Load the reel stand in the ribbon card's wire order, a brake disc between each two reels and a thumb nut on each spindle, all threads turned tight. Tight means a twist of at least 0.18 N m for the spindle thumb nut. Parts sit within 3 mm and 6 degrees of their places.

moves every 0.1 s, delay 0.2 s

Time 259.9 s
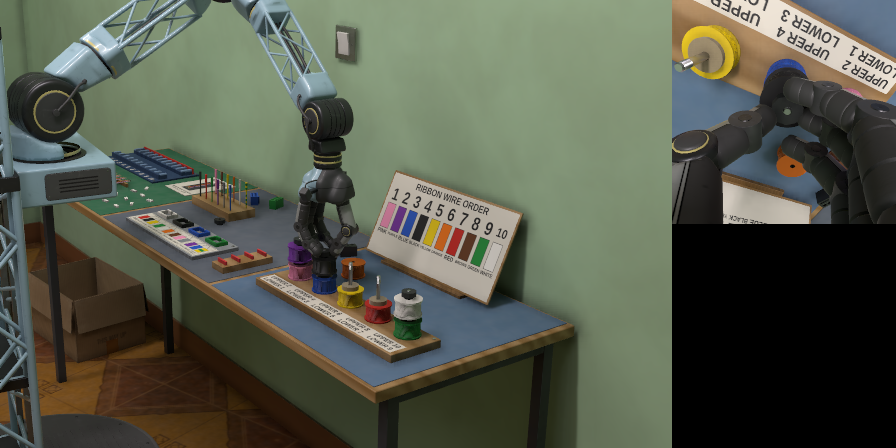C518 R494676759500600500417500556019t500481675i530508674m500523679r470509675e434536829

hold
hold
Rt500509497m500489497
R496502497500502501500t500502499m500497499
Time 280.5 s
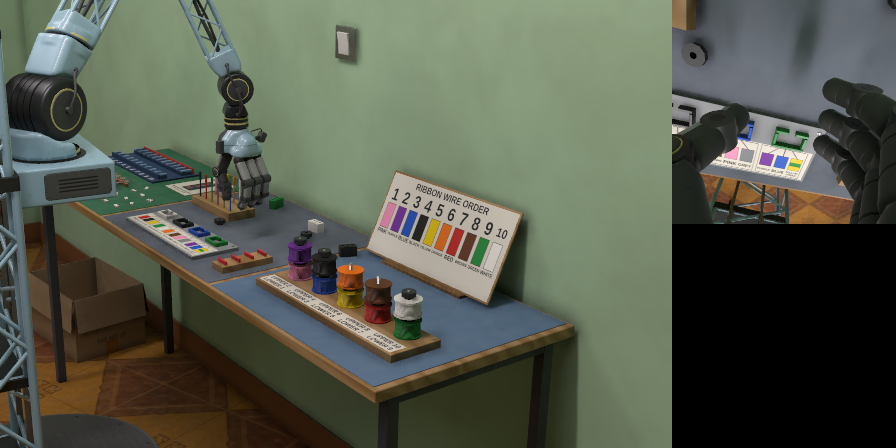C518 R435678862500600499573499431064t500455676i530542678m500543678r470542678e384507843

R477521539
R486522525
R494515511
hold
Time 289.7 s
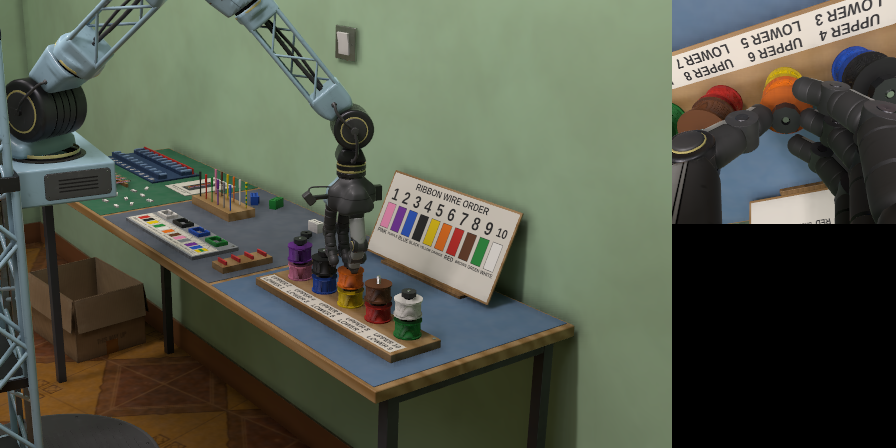C518 R506676738500600500481500598023t500478676i530516677m500524678r470515676e426522734

R500500501499553500500
R500500502500553500500
R500500501500554500500
R501500501500554500500
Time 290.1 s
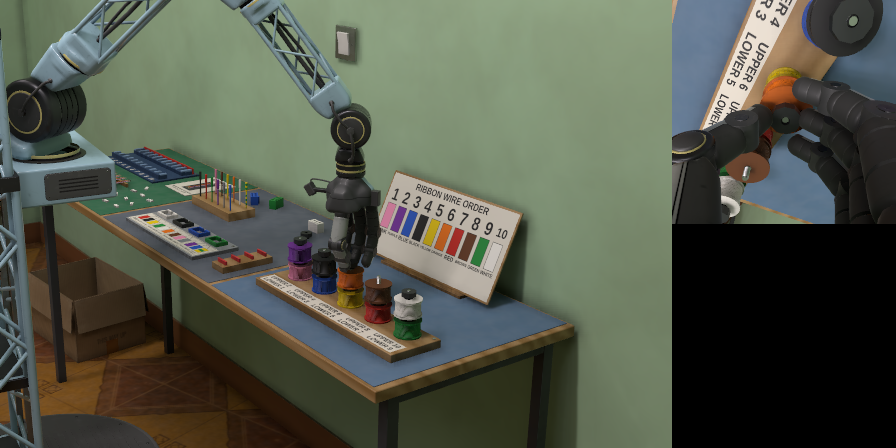C518 R506676739500600500555500584023t500477676i530516677m500523678r470515676e428520745

R501500501500554500500
R501500501500554500500
R501500501500554500500
R501500501500554500500
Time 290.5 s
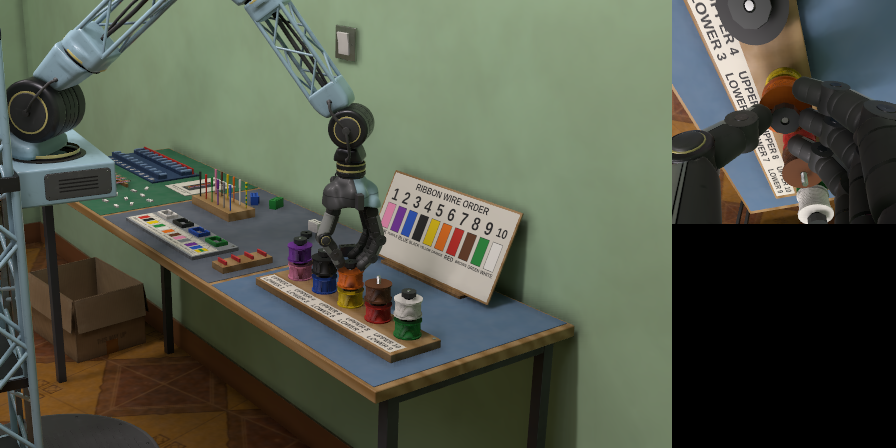C518 R506676739500600500598500520023t500477676i530516677m500523678r470515676e431519756

R501500501500554500500
R501500501500554500500
R501500501500553500500
R501500501500552500500
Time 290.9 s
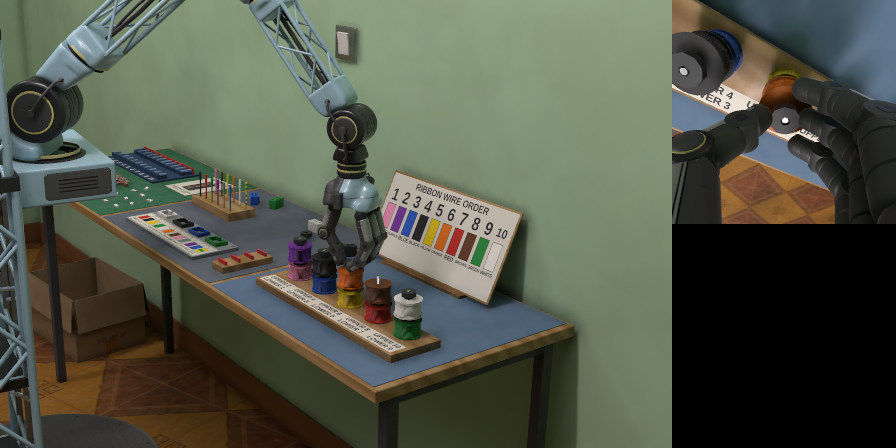C518 R506676739500600500588500453023t500477676i530516677m500523678r470515676e434520767

R501501501500551500500
R501501500500551500500
R500500500500552500500
R500501500500552500500
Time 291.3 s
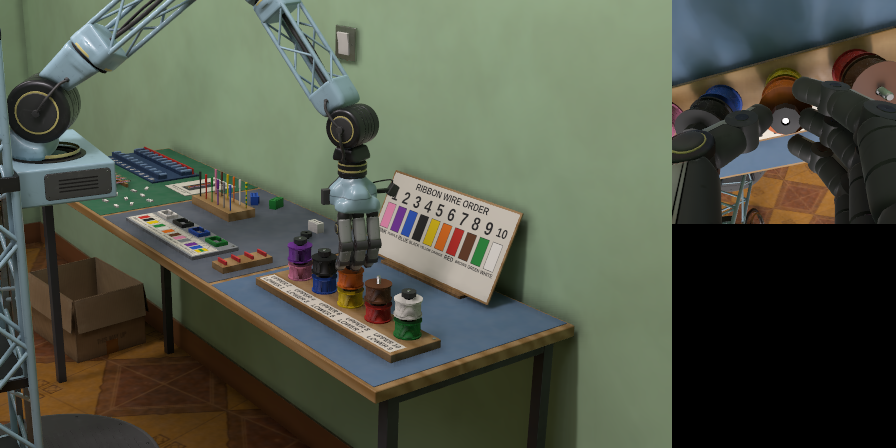C518 R507676739500600500521500402023t500477676i530516677m500524678r470515676e436522778

R500501500500551500500
R500501500501551500500
R500501500501550500500
R500501500500549501500
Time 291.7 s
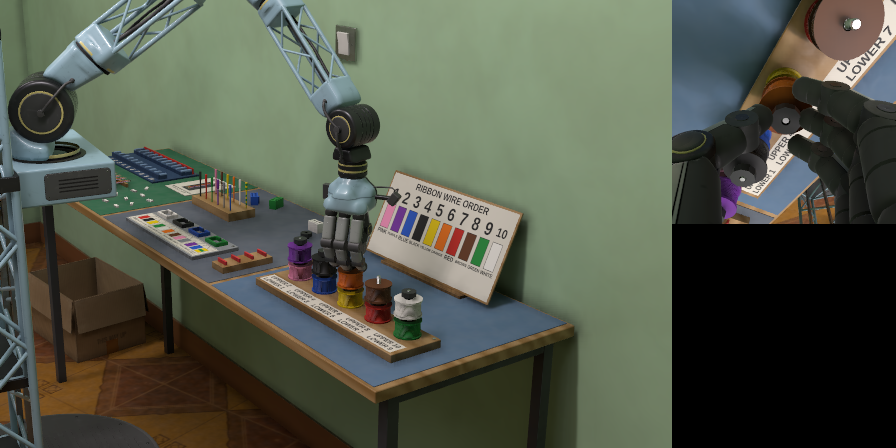C518 R507676739500600500449500414023t500478676i530516677m500524679r470515676e439526789

R499501500500549501500i500501500m500491497
R499501500500550500500
R499501500500549500500
R499501501500548500500
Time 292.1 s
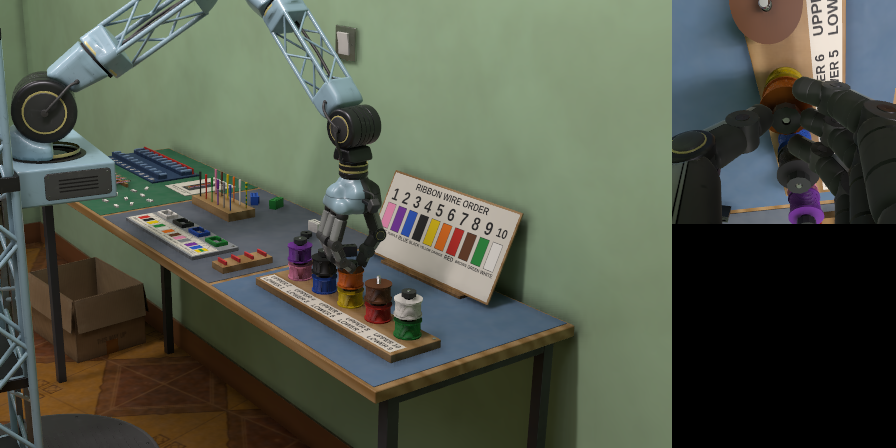C518 R507676738500600500405500470023t500478676i530516677m500524678r470515676e442532798

R499501501500547500500t500507498i500499500m500489497
R498501501501547500500
R498501501501544500500r500499500
R499501501500529500500
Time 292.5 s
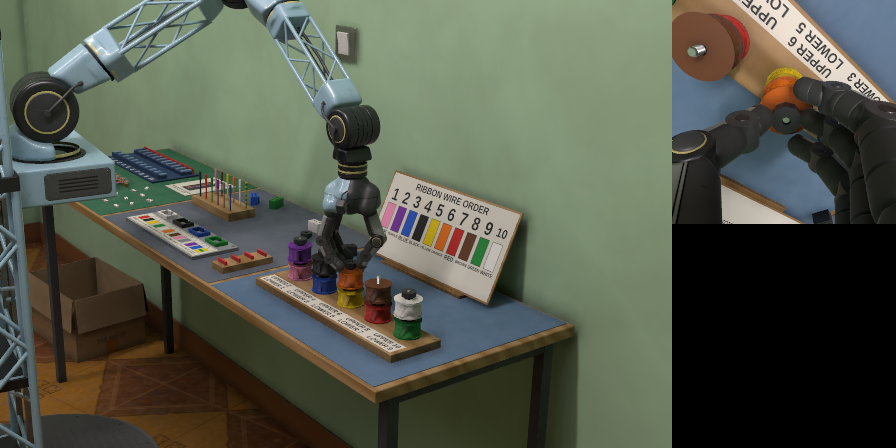C518 R507676738500600499405500531023t500478676i530516677m500524678r470515676e444537807

Rm500490497
Ri500501500m500491497
Rt500506498m500492498r500501501
Rt500505498m500494498
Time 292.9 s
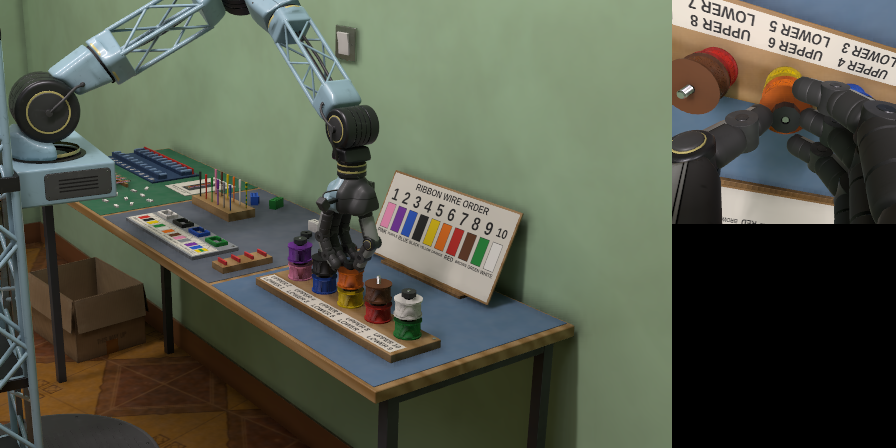C518 R506676738500600500427501568023t500477676i530516677m500524678r470515676e445541812

R500501501500500500500t500502499i500499500m500498499r500501500
Rt500499500i500499500m500501500r500499499
Ri500501500r500500499
Rt500499500m500501500r500501500
Rt500499500i500502500m500501500r500502500
R499500499500497500500t500497500i500504500m500503500r500504500
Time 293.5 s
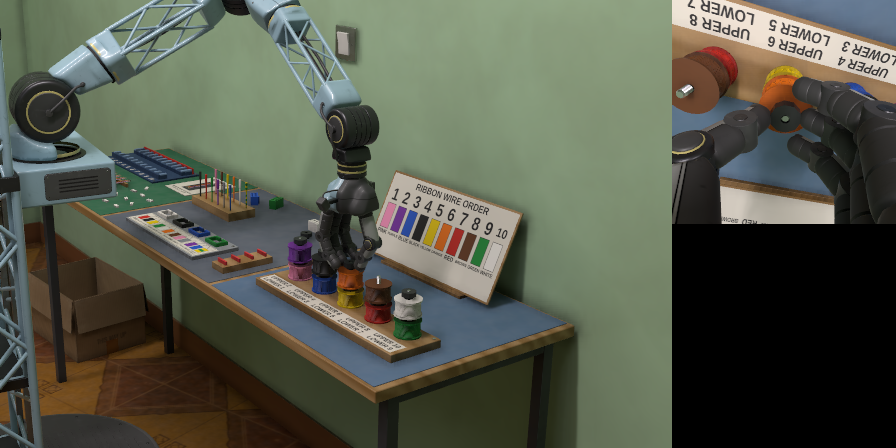C518 R507676738500600500427501568025t500476676i530516677m500525678r470515676e445541812

R499500500500481500500t500493500i500508501m500506500r500509501
R500500500500464500500t500492499i500510501m500507500r500511501
R501499500500455500500t500495499i500509501m500504500r500510501
R501499500500454500500m500501500r500506501
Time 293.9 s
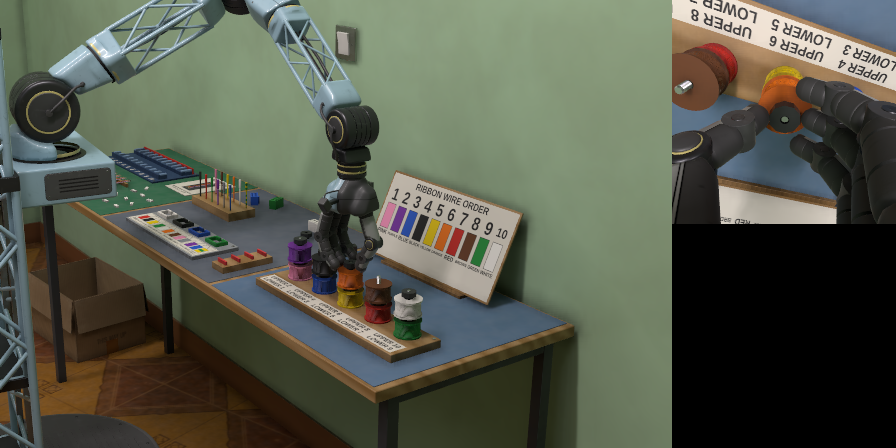C518 R506676739500600499424501565029t500474677i530519677m500527678r470518676e444540811

R500499501500453500500m500498500r500503501e496488483
R500500501500452500500
R500500502500451500500
R500499500500451500500
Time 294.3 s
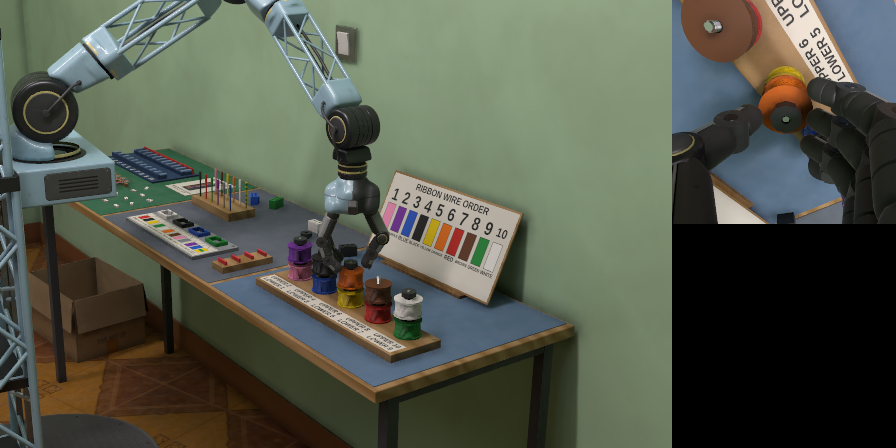C518 R507676739500600500400500497040t500468676i530528678m500531678r470528678e443534803

R499499500500451500500i500501500
R499499501500451500500
R499499501500450500500
R499499500500450500500
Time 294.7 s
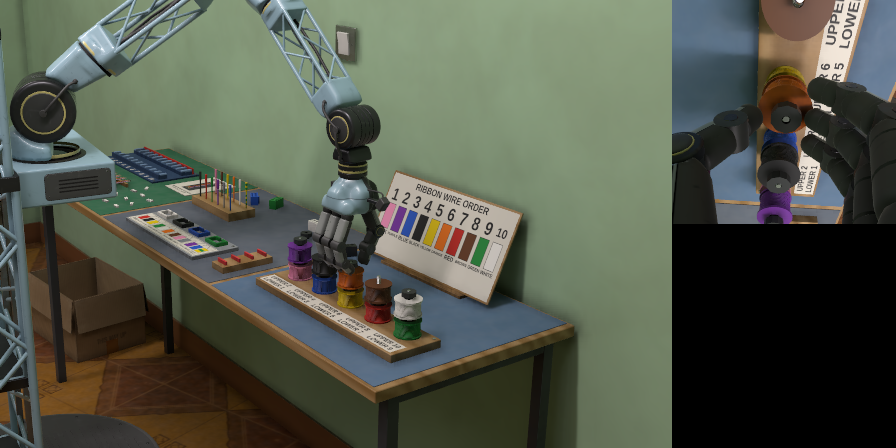C518 R507676739500600500421500439038t500468676i530529678m500530678r470529678e440529794

R500500499500449500500
R500500500500449500500
R500500500500448500500
R499499500500448500500
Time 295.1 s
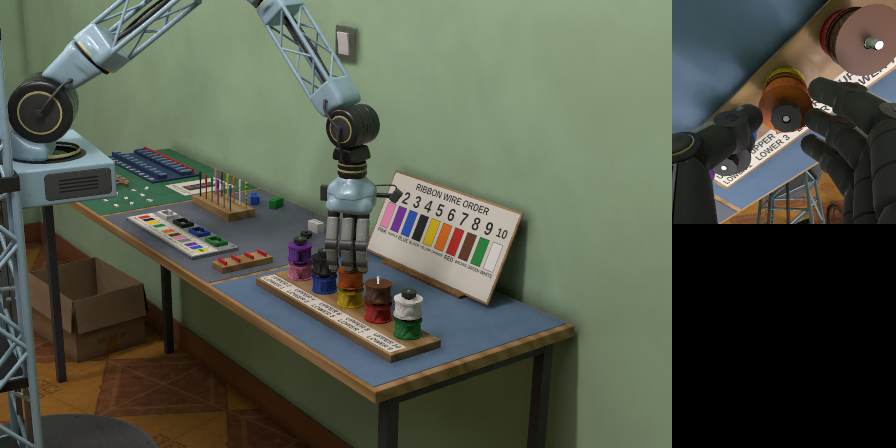C518 R506676739500600500491500400038t500468676i530530678m500530678r470529678e438524784

R499499500500447500500
R500500499500447500500
R500500499500447500500
R500500499501447500500
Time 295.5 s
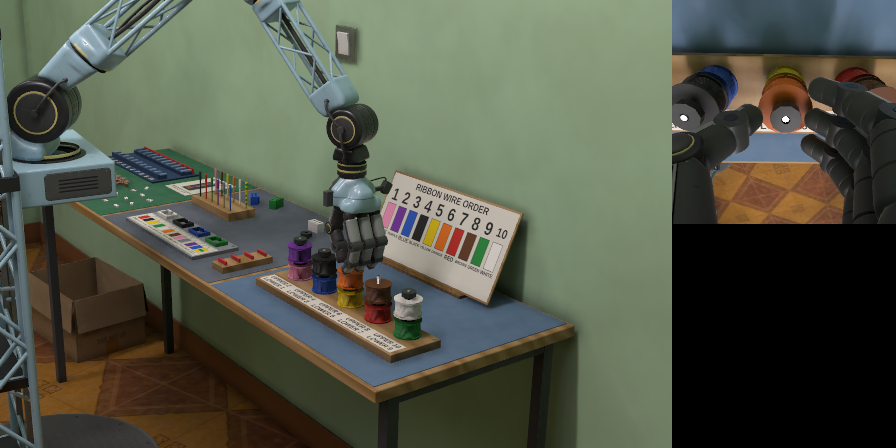C518 R506676739500600499555500416038t500468676i530530678m500530678r470529678e435521774

R500499500501446500500
R500499499500446500500
R500500500500447500500
R499500500500447500500
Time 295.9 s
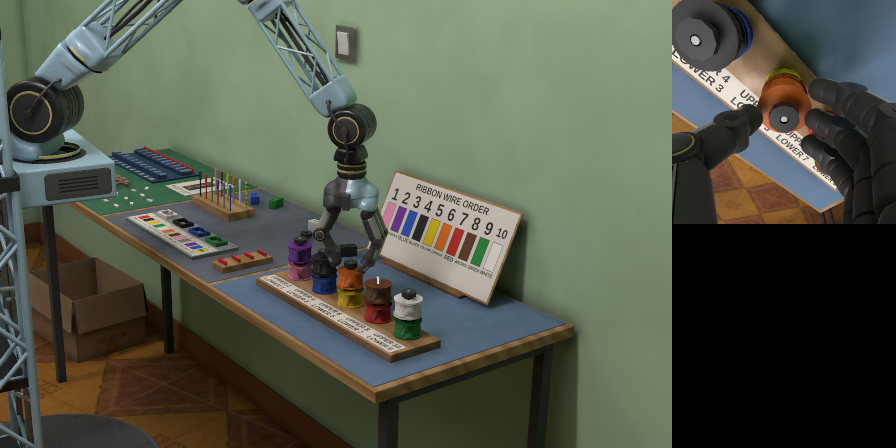C518 R506676739500600500598500480038t500468676i530530678m500530678r470529678e433520762

R500500499500447500500
R500500499500447500500
R500500500500447500500
R500500500500446500500
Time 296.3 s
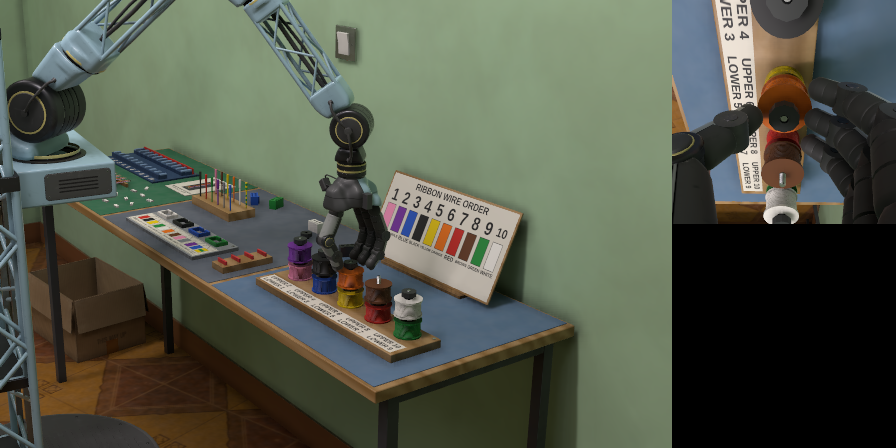C518 R506676739500600500578500563038t500468676i530530678m500530678r470529678e430519751

R500500500500446500500
R500500500500447500500
R500500500500448500500
R501500500500449500500
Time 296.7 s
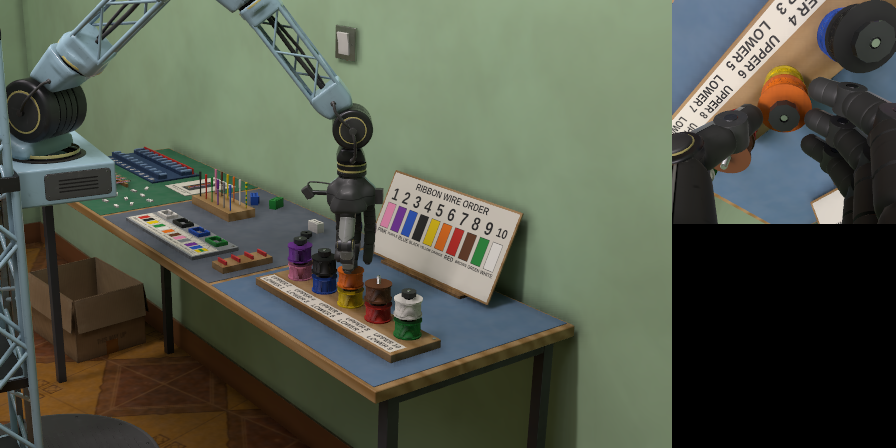C518 R506676739500600500510500600038t500468676i530530678m500530678r470529678e427521740

R501500500500449500500
R500500500500449500500
R500500500500449500500
R499500500500450500500
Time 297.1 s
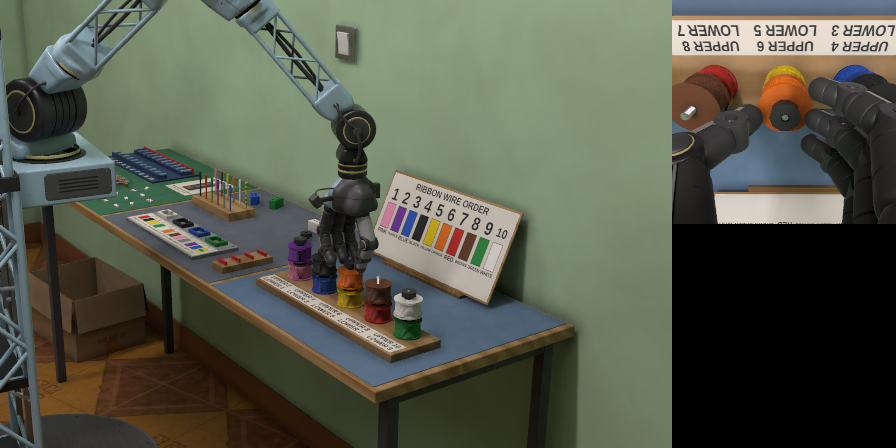C518 R507676739500600500439500579038t500468676i530530678m500530678r470529678e425524729

R500500500500456500500
R500500500500473500500
hold
hold
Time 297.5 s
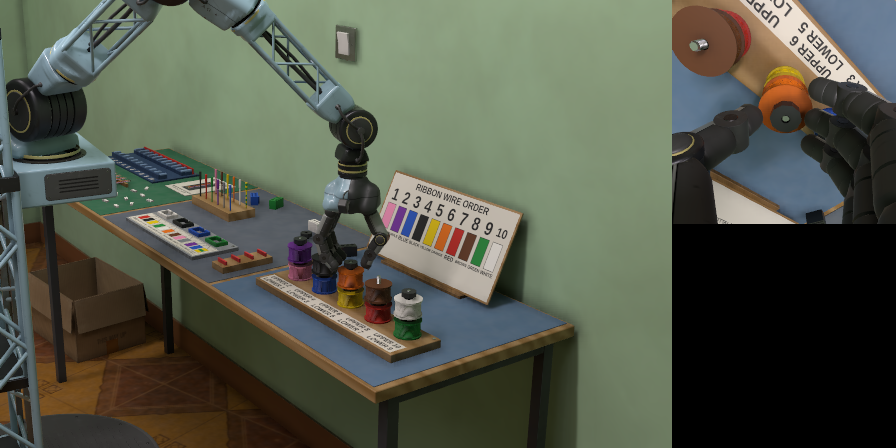C518 R506676739500600500402500520038t500468676i530530678m500530678r470529678e423528720

hold
R500501501t500502500i500498500m500497500r500498500
R501502502t500505500i500495500m500494500r500495500
R501501502t500508500i500492500r500495500
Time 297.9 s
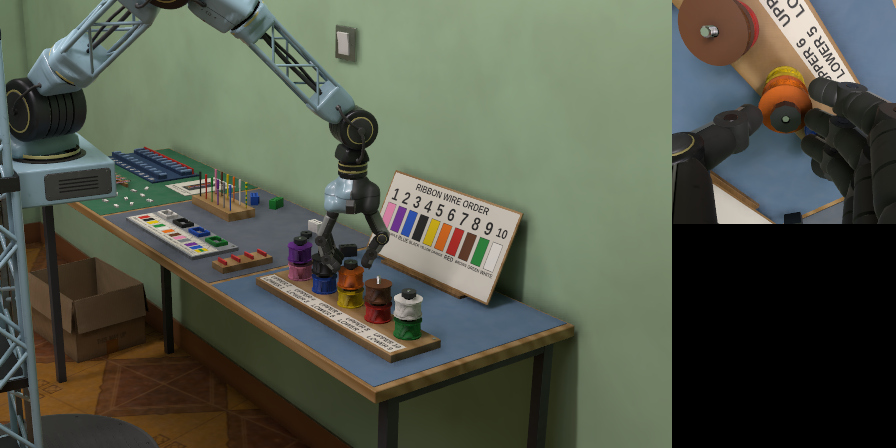C518 R507676739500600500401500511038t500468676i530530678m500530678r470529678e422529719

Rt500506500i500496500m500494500r500495500
Rt500504500i500495500m500500499r500495500
R500500500500504500500t500504500i500495500m500500499r500495500
R501500500500521500500t500503500i500499500m500496499r500499500
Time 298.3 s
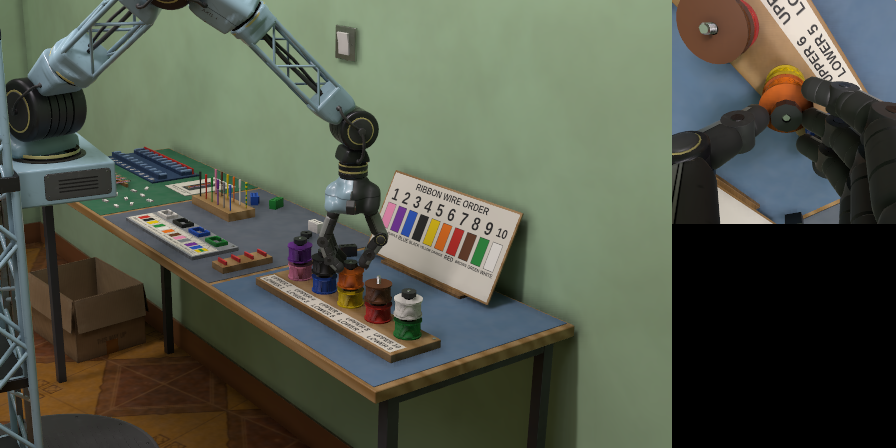C518 R507676740500600500401500512028t500475676i530524678m500526679r470524678e423529719

R501500500500539500500t500511496i500496498m500490498r500496498
R500500500500549500500t500520491i500491496m500485496r500491496
R500500498500551500500t500523489i500489496m500484495r500489496
R499499498500552500500m500483495r500491497
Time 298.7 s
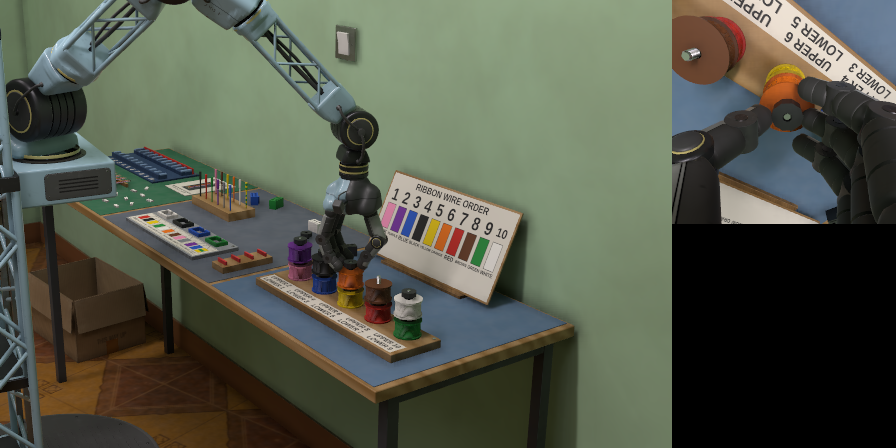C518 R507676740500600500412500548024t500478675i530519677m500525678r470519677e424527723

R498499499500552500500t500520492
R498499500500551500500t500518493i500499500r500499500
R498499501500552500500t500516494m500483495
R498499501500553500500t500514494i500502501m500484495r500502501
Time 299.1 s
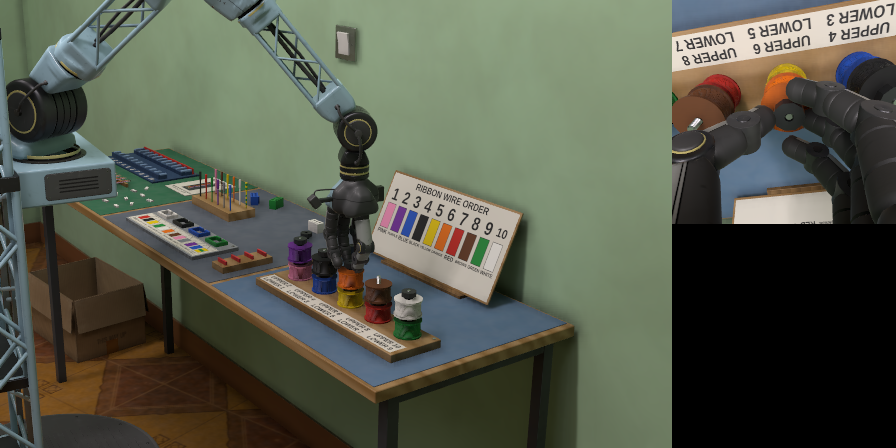C518 R507677738500600501469499595022t500480674i530510674m500526678r470509674e426524733

R498499501499554500500t500512496i500503502m500485496r500503502
R498499502499554500500t500510496i500504501m500486496r500504501
R498499502500554500500t500509496i500503501m500487496r500504501
R499500502500553500500t500509497i500503501m500488497
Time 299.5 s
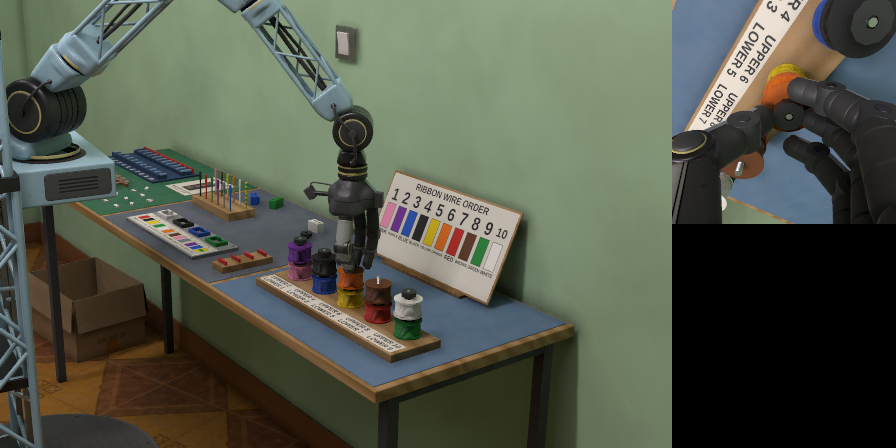C518 R507677738500600500535500594023t500480675i530511675m500526679r470511675e429521743

R499500502500553500500r500502501
R499500503500554500500t500511496i500501500r500500501
R499500503500554500500
R500500503500554500500
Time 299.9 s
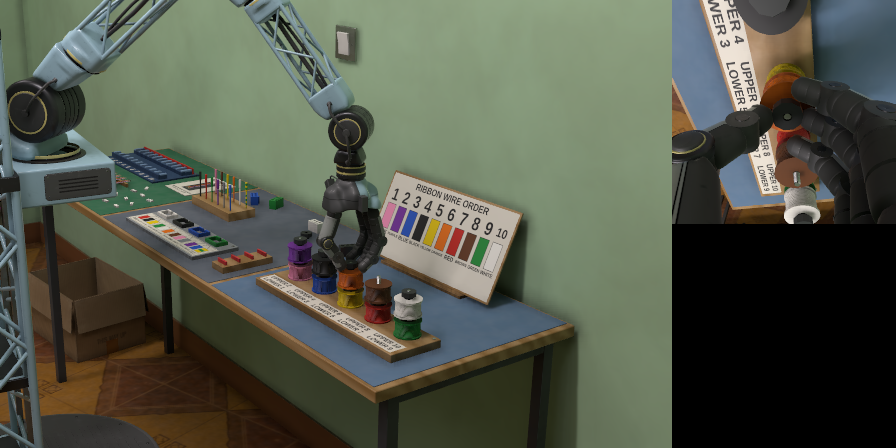C518 R506676738500600500595500532023t500478675i530515676m500525679r470515676e431520754

R500500503500554500500t500511496
R500500503501553500500m500489497
R501500503501553500500t500510497i500500501r500501500
R501500502500554500500
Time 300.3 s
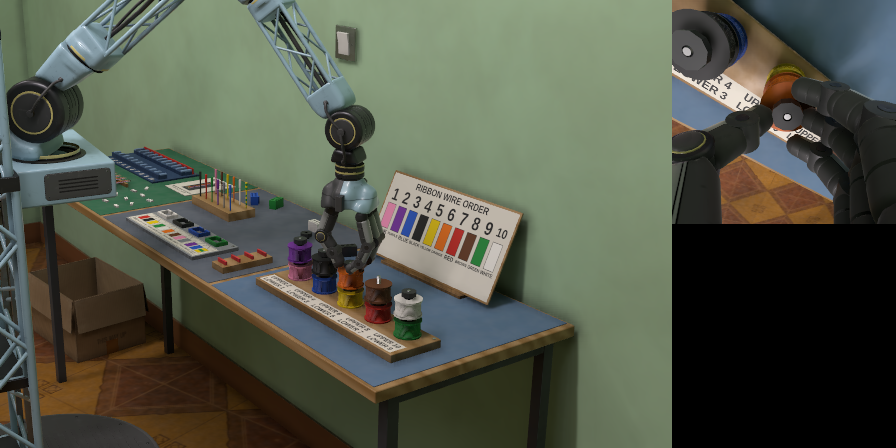C518 R505676738500600500590500456023t500478675i530515676m500525679r470514677e433520766

R501500502500554500500t500509497i500501501
R502501502500553500500m500490497
R502501502500552500500t500508497r500501500
R502501502500551500500i500501500
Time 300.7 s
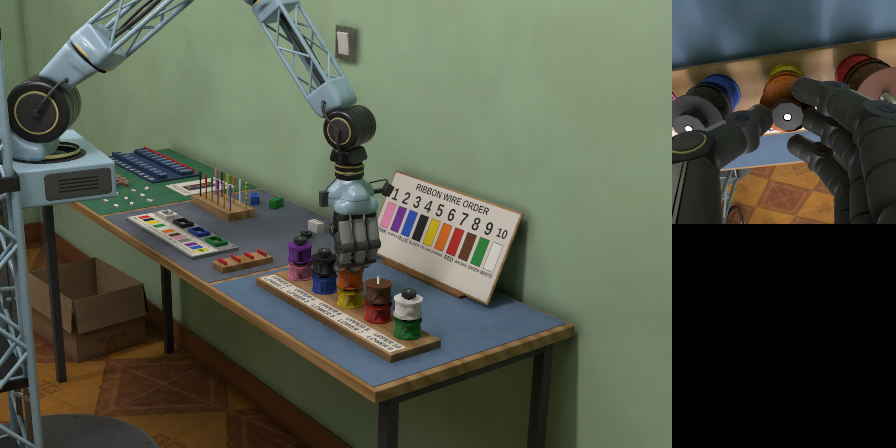C518 R505676739500600500532500405023t500478676i530515677m500525679r470515677e436522777

R502501501500551500500t500507497m500490497
R502501501500551500500t500508497i500499500m500489497
R501501501500551500500t500509497m500488497r500499500
R501501500501550500500t500511497r500498500
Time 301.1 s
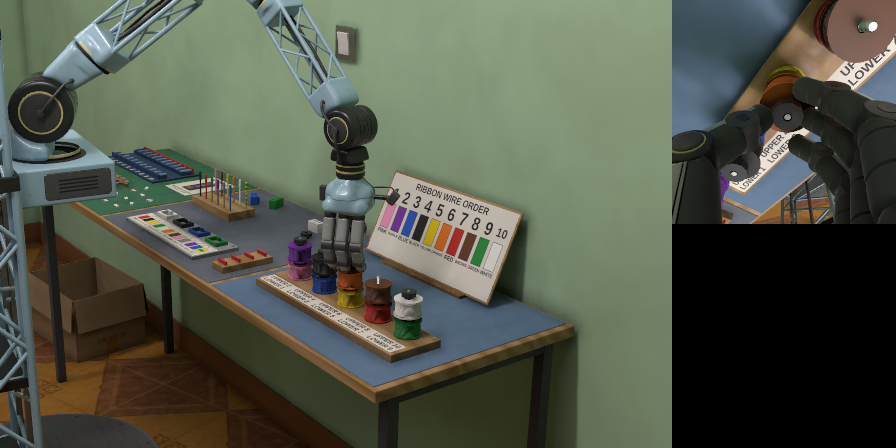C518 R506676740500600500459500409024t500478676i530516677m500525679r470516677e438526788

R501501500501549500500
R501501500500549500500t500510497
R501501500500549501500t500508497m500489497r500501500
R500502499501548500500t500507497i500501500m500490497r500502500
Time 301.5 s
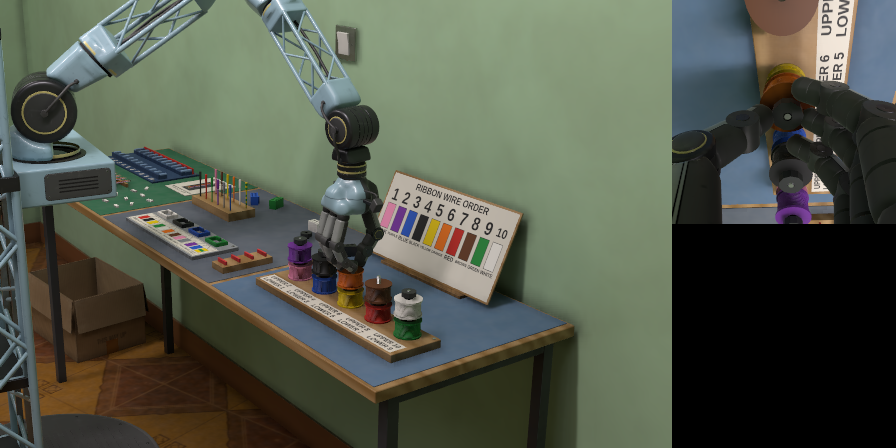C518 R507676740500600500409500459023t500478676i530515677m500525679r470514677e441531798

R500502499500548500500t500505498i500502500
R499502499500548500500m500491498r500502501
R500501499500547500500t500507498r500501500
R499501499501540500500t500509497i500499500m500491498r500499500
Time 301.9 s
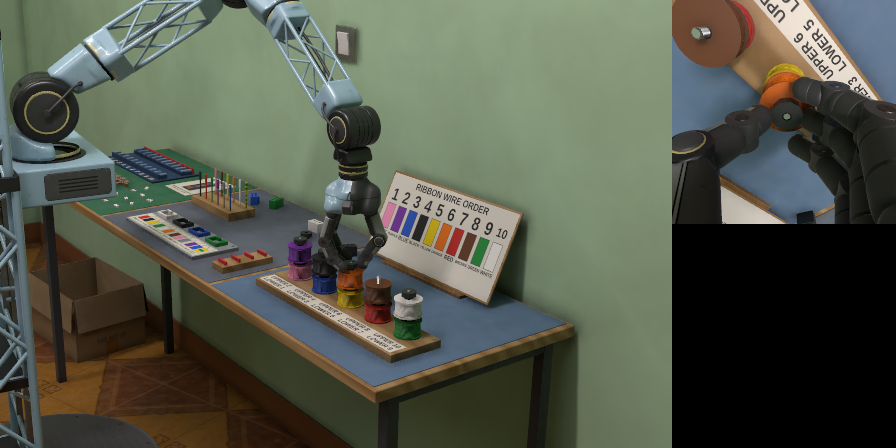C518 R507676740500600500404500528023t500477676i530516677m500524678r470516677e443537807

R499502500500522500500t500510496m500490497
R499502500500507500500
Rt500510497
hold
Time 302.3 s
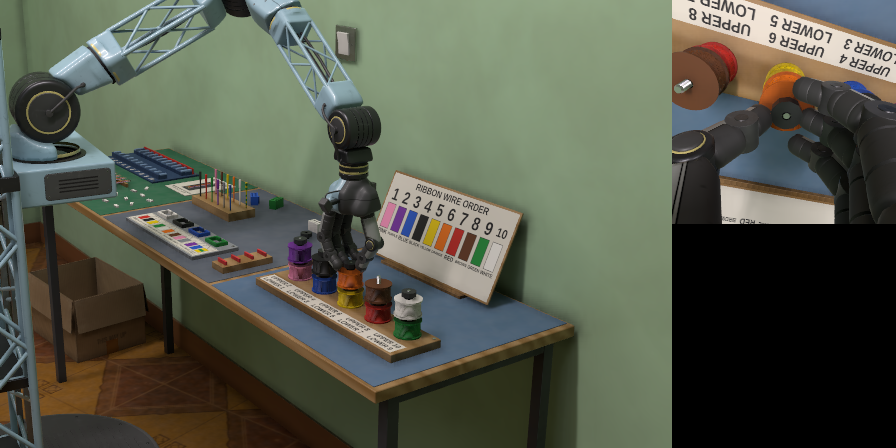C518 R507676739500600500426500568023t500477676i530516677m500524679r470515677e445542812

Rt500505499m500494499
R498501500500500500500t500501500m500499500
Rt500499500i500501500m500501500r500501500
hold
Rt500499499i500502500m500501500r500502500
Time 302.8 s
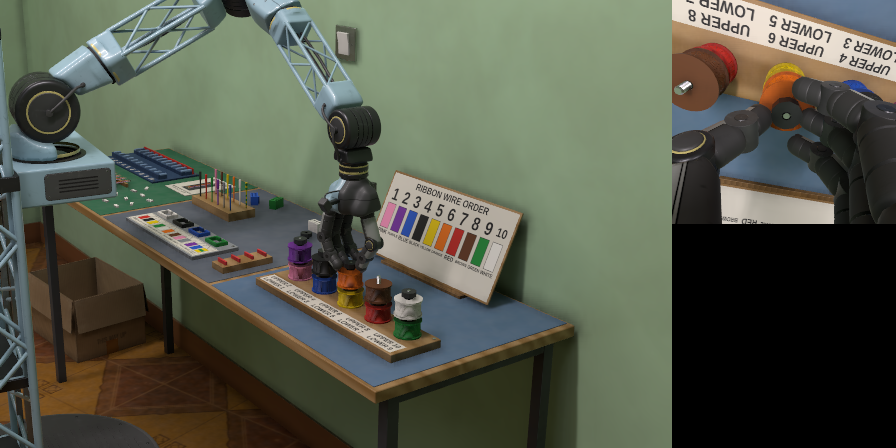C518 R507676739500600500427500568024t500477676i530515677m500524679r470515677e445542812

Ri500502500m500502500r500502500
R499501500500493500500t500496499i500505500m500505500r500505500
R499501500500476500500t500492500i500510501m500510500r500511501
R499500500500461500500t500491500i500510501m500510500r500511501
R499500501499454500500t500495500i500508501m500510500
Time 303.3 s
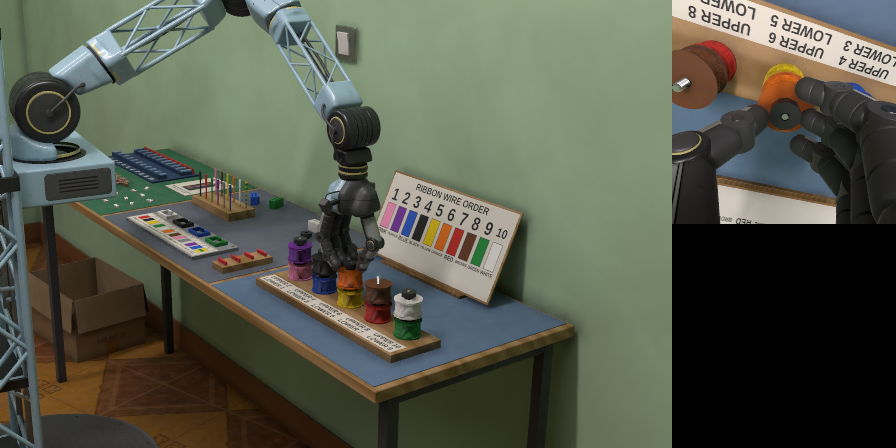C518 R507677739500600500422500562029t500473676i530519677m500526678r470519677e445542812

R499499501499453500500t500499500m500506500
R499498501500452500500m500498500r500502500
R500498499500452500500i500502500m500495500
R500499499500451500500m500494500
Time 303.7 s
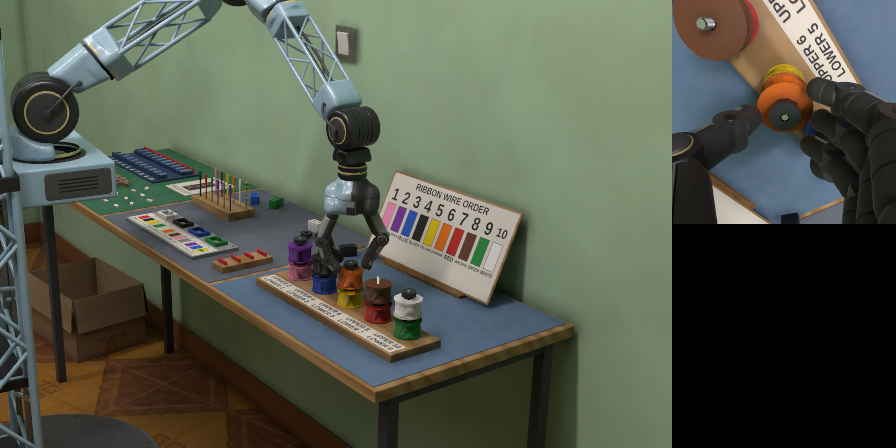C518 R507677740500600500400500510045t500467676i530528678m500535678r470528678e443536805

R500499500500451500500
R500499499500451499500
R499499499500451500500
R500499500500450500500
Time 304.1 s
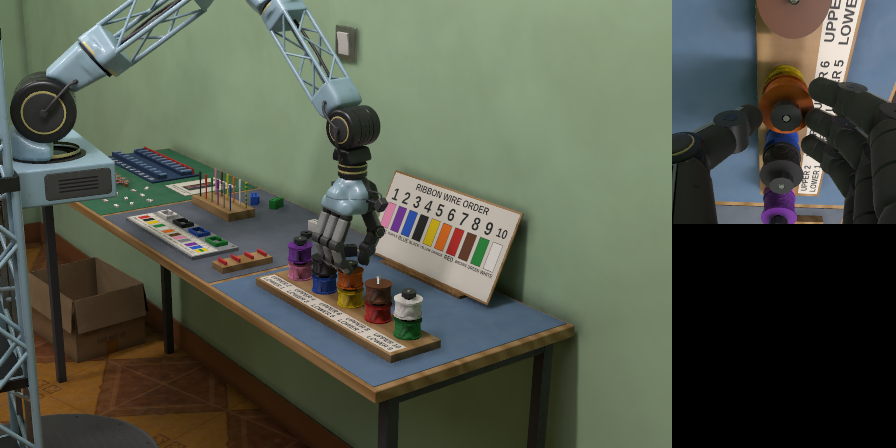C518 R507676739500600500419500442039t500468676i530530678m500530678r470529678e441530796

R500499501500449500500
R500499500500449500500
R499500499500449500500
R500500499500448500500
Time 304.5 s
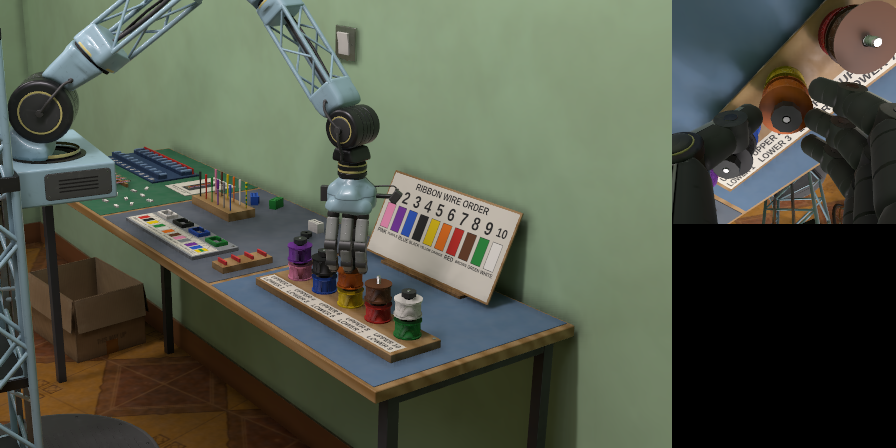C518 R506676739500600500488500401038t500468676i530530678m500530678r470529678e438525785

R499499500500447500500
R499499500500447500500
R499500500500447500500
R500500499500447500500
